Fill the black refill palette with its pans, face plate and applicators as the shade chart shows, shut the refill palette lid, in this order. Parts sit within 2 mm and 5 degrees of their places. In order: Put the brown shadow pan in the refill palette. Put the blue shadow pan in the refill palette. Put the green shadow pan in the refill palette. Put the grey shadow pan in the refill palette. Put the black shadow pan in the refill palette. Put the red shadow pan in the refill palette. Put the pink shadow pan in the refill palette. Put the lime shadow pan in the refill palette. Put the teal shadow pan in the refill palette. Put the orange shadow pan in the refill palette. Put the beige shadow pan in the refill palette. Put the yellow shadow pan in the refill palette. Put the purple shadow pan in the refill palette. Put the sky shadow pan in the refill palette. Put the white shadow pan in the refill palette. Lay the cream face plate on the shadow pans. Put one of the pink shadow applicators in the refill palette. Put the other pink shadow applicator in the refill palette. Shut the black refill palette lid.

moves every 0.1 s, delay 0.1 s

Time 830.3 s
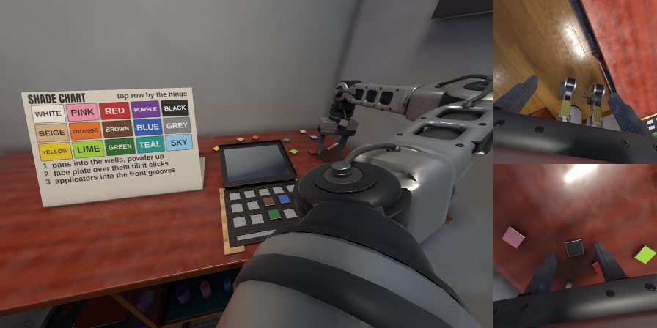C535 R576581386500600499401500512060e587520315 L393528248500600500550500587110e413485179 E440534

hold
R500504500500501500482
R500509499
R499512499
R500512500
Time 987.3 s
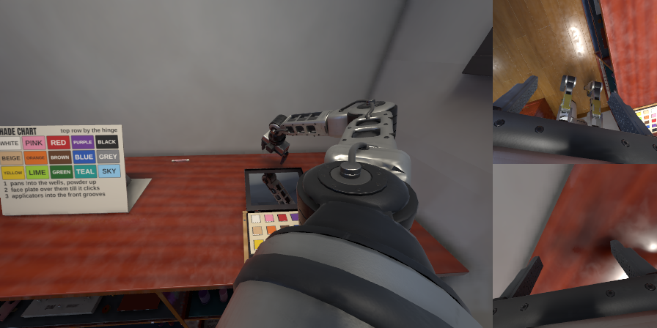C535 R533605422506587548573529438106e568534339 L393528248500600500550500587110e412486180 E440534

R548492504507496476500
R540491503505496479500e507499495
R527493502504497484500
R516495501503499490500
R507498500
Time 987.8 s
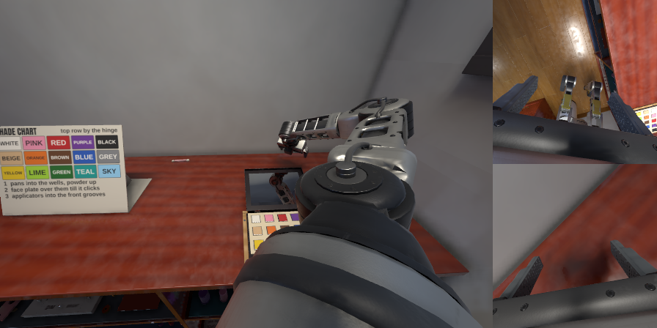C535 R557601424536572559584503446106e572532336 L393528248500600500550500587110e412486180 E440534

R502500500500500499500
hold
R500500500
hold
B500500507
B500500519
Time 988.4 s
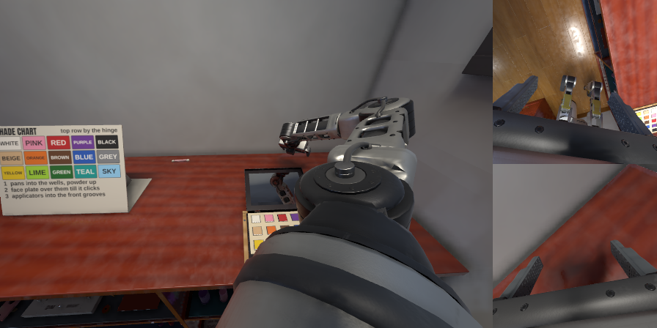C535 R559601424538570560584500446106e572531336 L393528248500600500550500587110e412486180 E440534

R498500500 B500500534
B500500546
L500500499 B500500556
R499500500 L500500499 B500500564
B500500570
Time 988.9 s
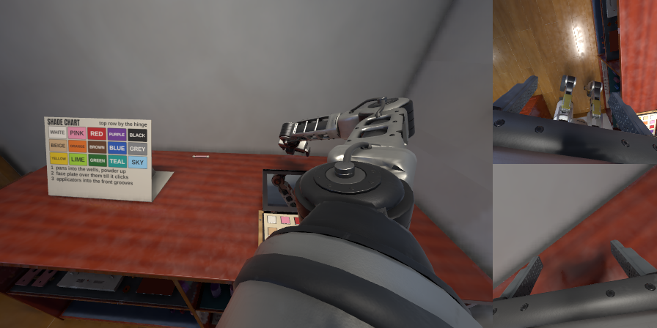C535 R558601424538570560584500446106e572532336 L393528248500600500550500587110e412486180 E440534

R499500500 L499500499 B500500573
B500500572
B500500569
B500500564
B500500557
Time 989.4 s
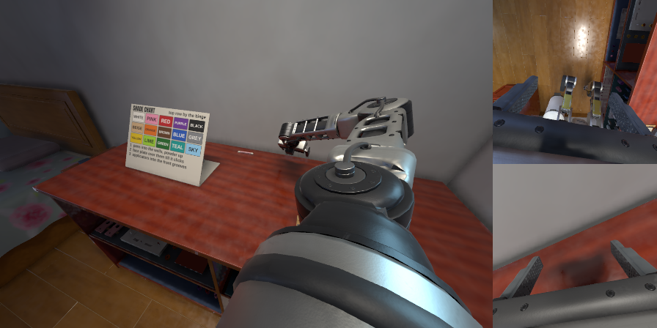C535 R558601424538570560584500446106e572532336 L393528248500600500550500587110e412486179 E440534

L501500501 B500500547
R501500500 B500500534
R502500500 B500500521
hold
R502500500 L500500501
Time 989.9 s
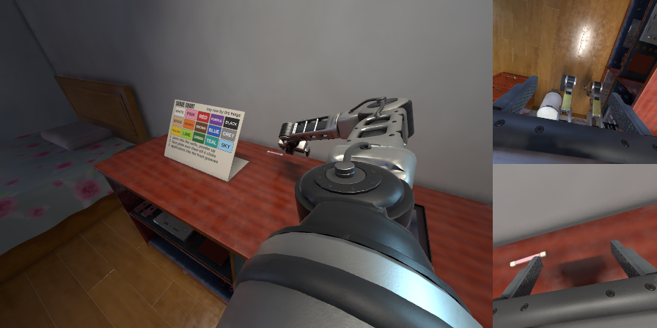C535 R558601424538570560584500446106e572532336 L393528248500600500550500587110e412486179 E440534

hold
hold
hold
R497500504
R493501510500499500500
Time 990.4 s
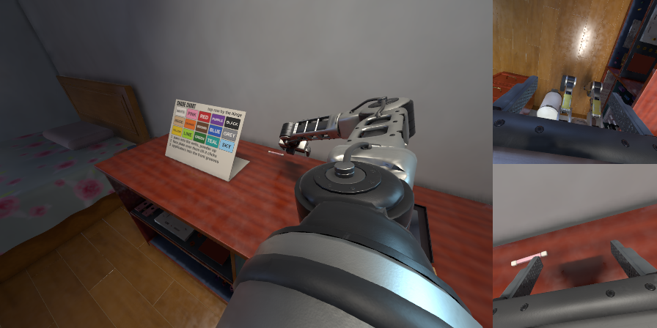C535 R559601424538570560584500446106e572531336 L393528248500600500550500587110e412486180 E440534

R485503518500497500500
R480503526500497500500
R475504533501496500500
R472506536501495500500
R473510532501496500500
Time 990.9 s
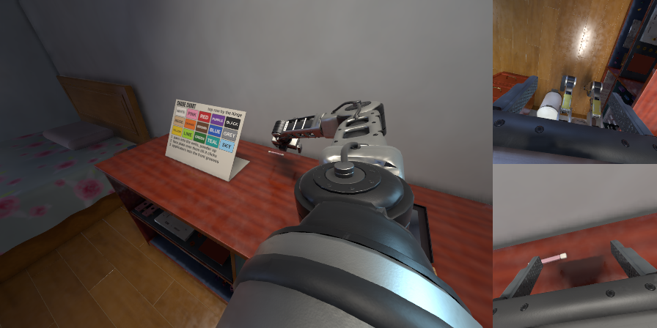C535 R550602436535570562587500450106e562535343 L393528248500600500550500587110e412486180 E440534

R477513525501497500500
R485513515501497500500
R492510507
R497505502
R499502500
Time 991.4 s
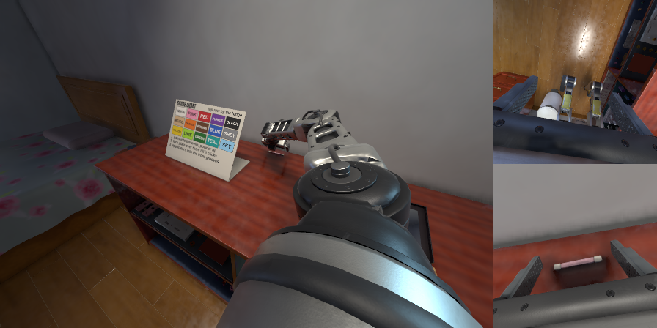C535 R540608447532570564589500455106e546542350 L393528248500600500550500587110e412486180 E440534

hold
hold
hold
R500504500
R500509501
R500511501
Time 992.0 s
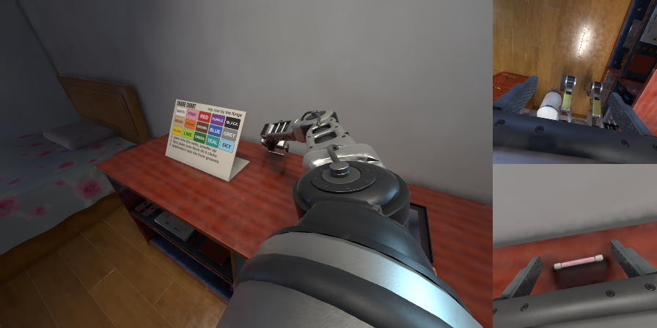C535 R540609447532570564590500455106e546542350 L393528248500600500550500587110e412486180 E440534

R500512500
R500509499
R499506500
R499503500
hold
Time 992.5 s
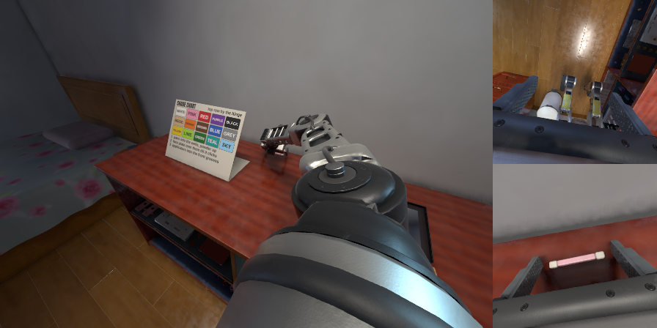C535 R540614448532570564589501455106e543545350 L393528248500600500550500587110e412486180 E440534

hold
R501500500
R500500500500500500460
R500500500500500500460
R500500500500500500460
R500500500500500500490
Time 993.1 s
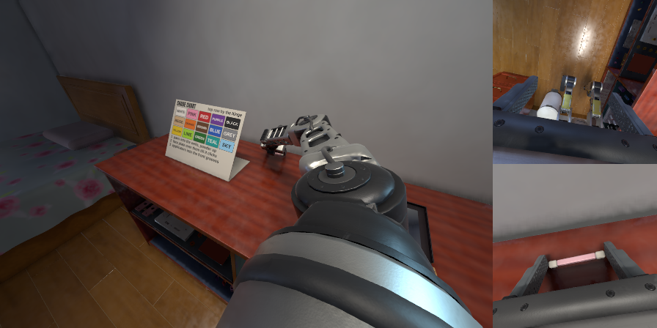C535 R540615447532570564590500455087e543545350 L393528248500600500550500587110e412486180 E440534

R500500500500500500490
R500500500500500500490
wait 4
R500494500
R500489499499499500500
R500485495496497501500
R500481489492493503500
R500475479486486503500
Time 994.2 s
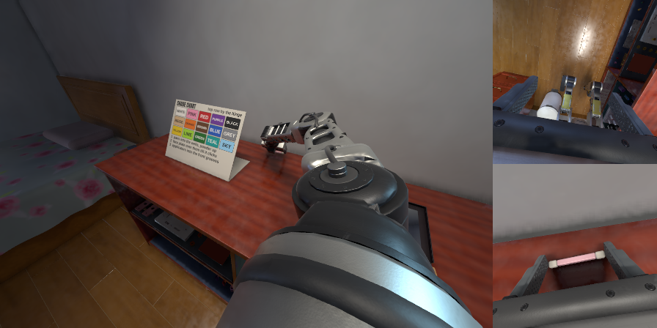C535 R540611447530571563590500457087e546542350 L393528248500600500550500587110e412486180 E440534

R499471470483478502500
R497474463482472500500
R495479458482468498500
R492485456484465497500e530494480
R490490455486463497500e525498481
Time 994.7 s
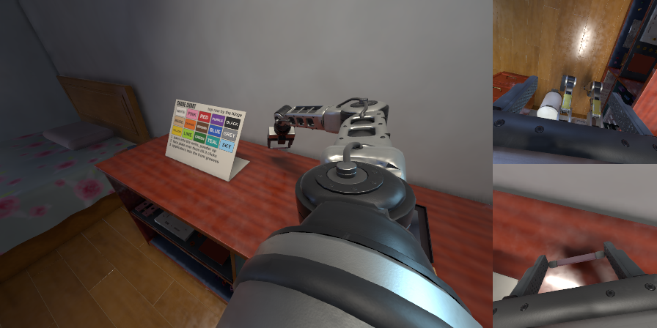C535 R539597430506588547600493500087e566533340 L393528248500600500550500587110e412486180 E440534

R488496454487461497500
R487499454488461497500
R486502454489461497500
R484504454490460498500
R483505455491460499500e507502493
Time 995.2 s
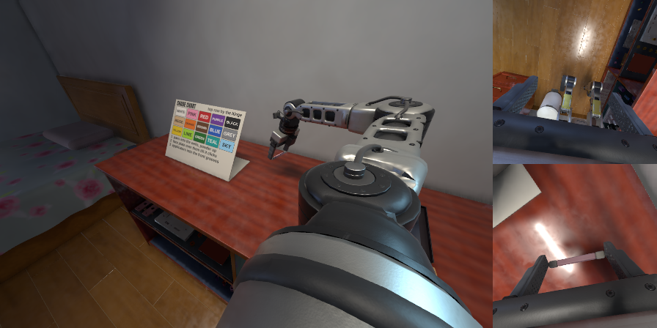C535 R532594405486597522574495567087e576531332 L393528248500600500550500587110e412486180 E440534

R483506455491460500500e505504495
R483506455491459501500e502503498
R482506455491459502500e500501500
R482506456492460504500e499501501
R483506457492461505500e497503504
